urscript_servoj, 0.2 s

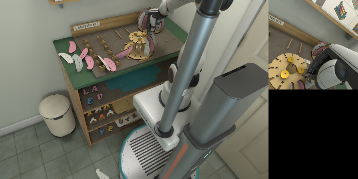R joints 21 -7 131 9 17 -19, 546 -149 1029, 7 0 -100, 95 -30 7, 0, tips 21 56 176, 33 77 178, 9 77 178, -15 61 80, -31 60 72. Torso joints 533. Base. Camera -336 526 1699, 55 -37 -75, -49 -87 7
servoj([0.3690, -0.1174, 2.2890, 0.1512, 0.3049, -0.3337])
rq_move(255)
set_thumb([0.021, 0.056, 0.176])
set_index([0.033, 0.077, 0.178])
set_middle([0.009, 0.077, 0.178])
set_ring([-0.015, 0.061, 0.080])
set_little([-0.031, 0.060, 0.072])
set_torso([0.533])
set_base([0.000, 0.000, 0.0000])

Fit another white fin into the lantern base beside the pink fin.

servoj([0.3655, -0.1094, 2.2983, 0.1702, 0.2866, -0.3389])
set_thumb([0.026, 0.091, 0.161])
set_index([0.030, 0.060, 0.171])
set_middle([0.007, 0.061, 0.169])
set_ring([-0.015, 0.061, 0.079])
set_little([-0.030, 0.059, 0.072])
set_base([0.000, 0.000, 0.0002])
